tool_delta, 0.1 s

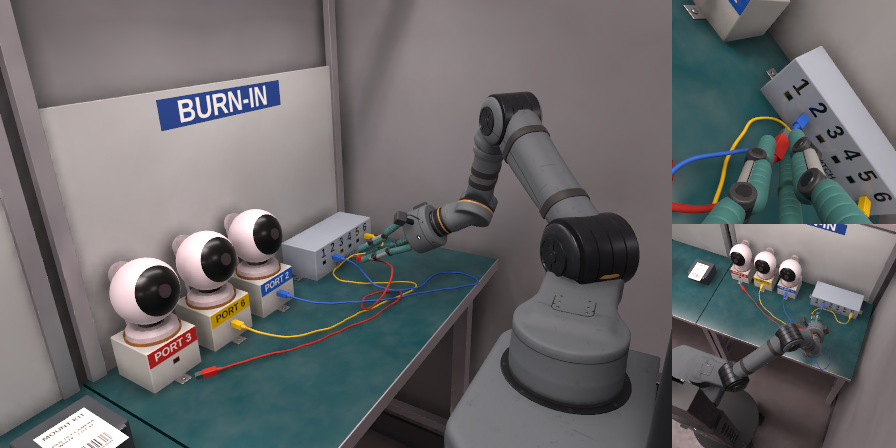R 50 519 1131, -78 50 37, -45 -87 20, 16. Base. Camera 593, -2 36 93, 100 5 0

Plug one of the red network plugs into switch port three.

R469501522499489505492 B500500500
